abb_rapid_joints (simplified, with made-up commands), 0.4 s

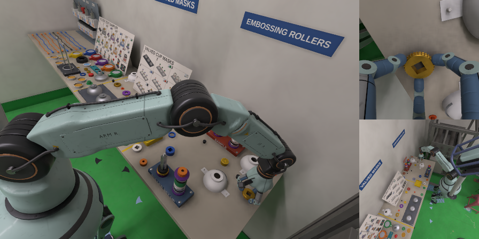R joints 35 62 58 5 54 -78, 526 -381 24, 0 -1 -100, 75 66 0, 44, tips 0 -31 146, 26 15 146, -25 14 146. Torso joints 288. Base. Camera 24 -400 678, 57 51 -65, 73 -67 11
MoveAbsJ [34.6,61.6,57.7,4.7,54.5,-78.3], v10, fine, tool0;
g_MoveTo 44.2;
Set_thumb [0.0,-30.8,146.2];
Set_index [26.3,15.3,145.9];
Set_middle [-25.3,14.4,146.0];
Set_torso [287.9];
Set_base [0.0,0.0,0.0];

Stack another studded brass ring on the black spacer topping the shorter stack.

MoveAbsJ [34.9,51.0,64.1,4.6,58.2,-76.4], v300, fine, tool0;
g_MoveTo 29.7;
Set_thumb [0.0,-19.1,142.3];
Set_index [11.9,6.9,139.7];
Set_middle [-10.3,6.1,139.8];
